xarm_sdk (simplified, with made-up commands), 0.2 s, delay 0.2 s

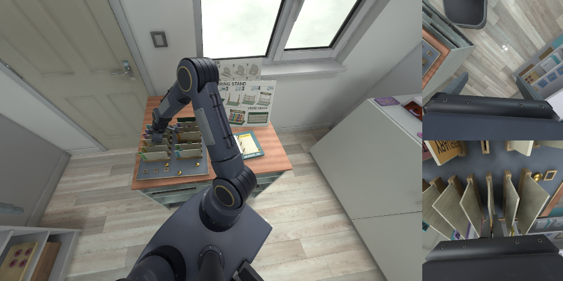R 553 -152 94, 28 31 -91, -75 66 0, 3. L 471 358 300, 0 0 -100, 0 100 0, 110. Base. Head -46 56. Camera 23 -51 756, 39 -40 -83, -72 -69 0
right.set_servo_cartesian([552.8, -151.6, 94.2, -179.7, 25.0, -131.2])
right.set_gripper_position(20)
left.set_servo_cartesian([471.3, 358.1, 300.5, -180.0, -0.1, 180.0])
left.set_gripper_position(850)
base.move(0.0, 0.0, 0.0)
head.move(-46.0, 55.9)

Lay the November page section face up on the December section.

right.set_servo_cartesian([549.6, -157.5, 171.9, -180.7, 25.5, -132.0])
right.set_gripper_position(0)
left.set_servo_cartesian([471.1, 358.2, 300.6, -180.0, 0.0, 180.0])
base.move(0.2, 0.0, 0.0)
